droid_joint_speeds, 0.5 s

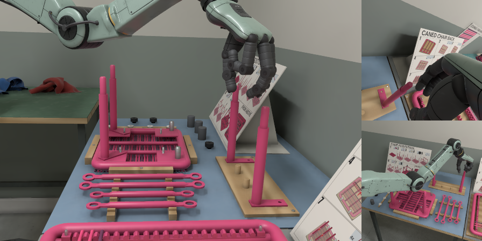R joints 16 57 63 -13 -86 16, 835 -249 258, -3 -2 -100, 81 -58 -1, 36, tips 20 29 148, 31 84 150, 8 84 150, -13 49 79. Torso joints 627. Base. Camera 832 -946 372, -16 95 -27, 98 18 3

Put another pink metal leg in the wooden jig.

[-0.03, 0.25, -0.59, -0.15, 0.28, 0.40, 0.69, 0.000, 0.000, 0.000, 0.000, 0.000, 0.000, 0.000, 0.000, 0.000, 0.000, 0.000, 0.000, 0.000, 0.000, 0.000, 0.000]
